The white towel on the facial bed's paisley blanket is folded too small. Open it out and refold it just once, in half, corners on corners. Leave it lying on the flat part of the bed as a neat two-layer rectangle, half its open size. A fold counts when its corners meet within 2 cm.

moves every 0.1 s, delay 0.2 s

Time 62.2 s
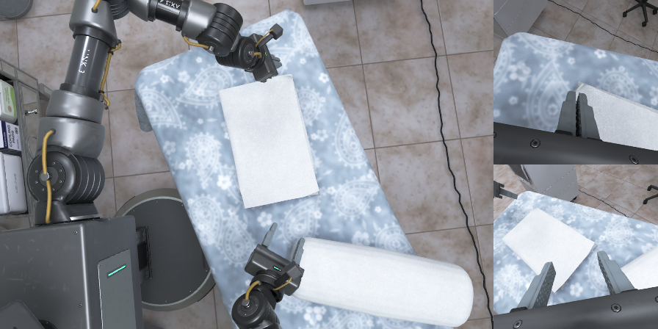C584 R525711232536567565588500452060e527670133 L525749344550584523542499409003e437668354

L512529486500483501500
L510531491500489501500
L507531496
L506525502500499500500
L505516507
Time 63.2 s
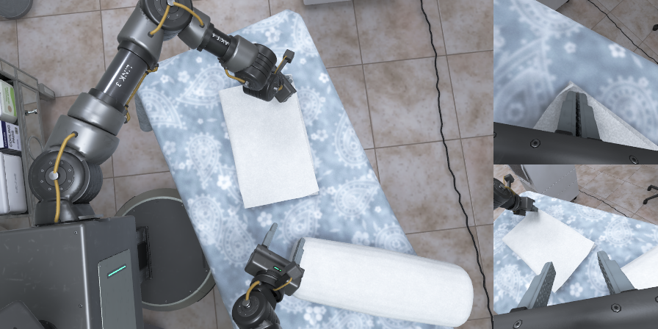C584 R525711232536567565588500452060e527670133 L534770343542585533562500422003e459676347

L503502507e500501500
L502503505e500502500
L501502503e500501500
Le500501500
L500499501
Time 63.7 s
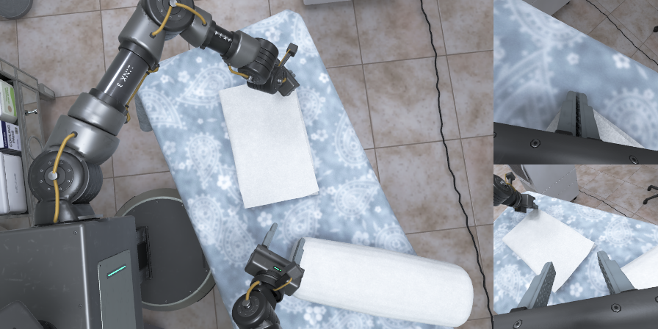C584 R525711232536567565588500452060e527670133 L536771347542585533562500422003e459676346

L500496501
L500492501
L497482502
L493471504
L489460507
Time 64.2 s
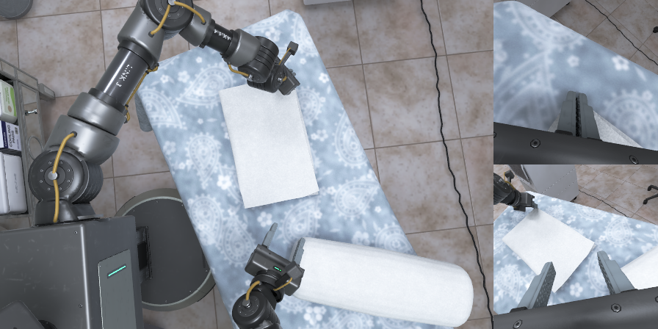C584 R525711232536567565588500452060e527670133 L535767347542585533562500422003e458674347

L487457509
L488462508
L491473506
L495485503
hold
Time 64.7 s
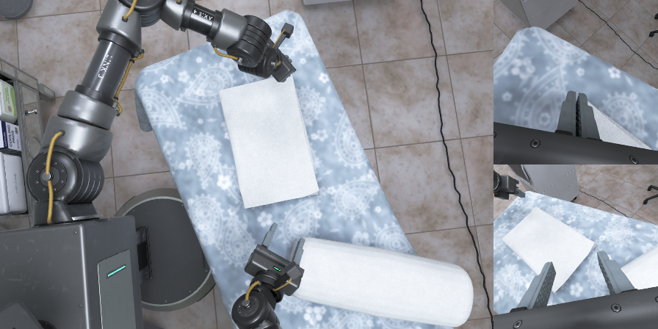C584 R525711232536567565588500452060e527670133 L530749351542585533562499422003e448667351

hold
hold
L495495505500504500540
L489490510500509500540
L483485515500513499540
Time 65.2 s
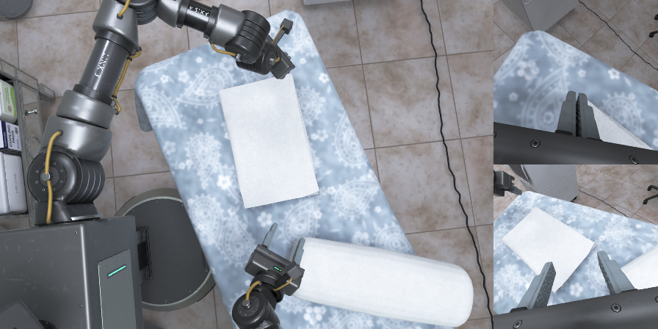C584 R525711232536567565588500452060e527670133 L528746352543585531559500420007e446667352

L479482518501516499540
L478480520501518498540
L477480520500519498540
L478480520500518499540
L478481520501517499538
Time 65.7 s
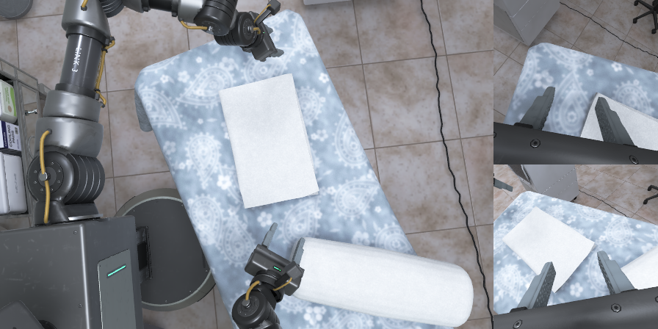C584 R525711232536567565588500452060e527670133 L519738361551584520536500407072e423667356

L483484516501514499500
L487489511500511499500
L494494506
L498498502500502500500
hold
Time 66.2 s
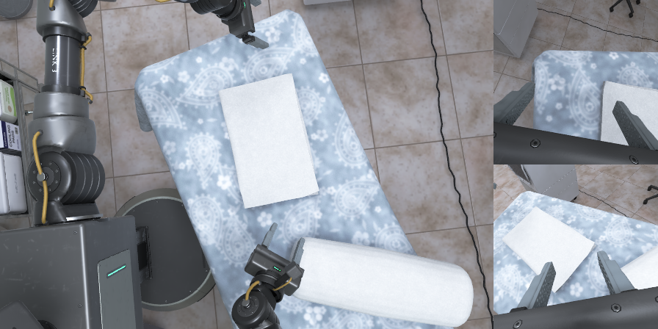C584 R525711232536567565588500452060e527670133 L511731368556583508515500401110e411669356

hold
hold
hold
hold
hold
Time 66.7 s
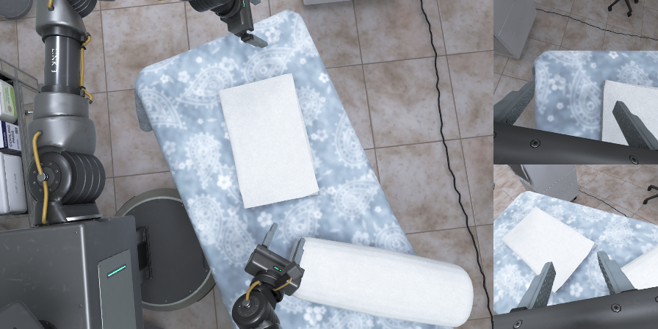C584 R525711232536567565588500452060e527670133 L511731368556583508515500401110e411669356

hold
hold
hold
hold
hold
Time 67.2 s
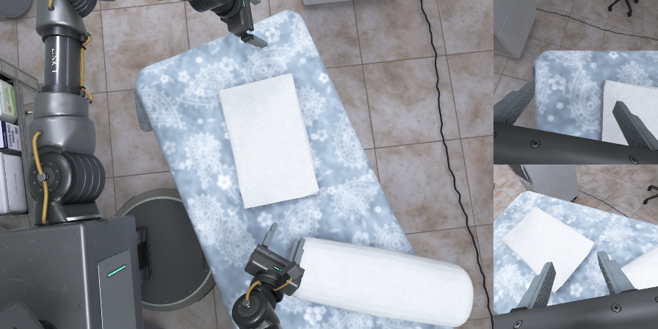C584 R525711232536567565588500452060e527670133 L511731368556583508515500401110e411669356

done
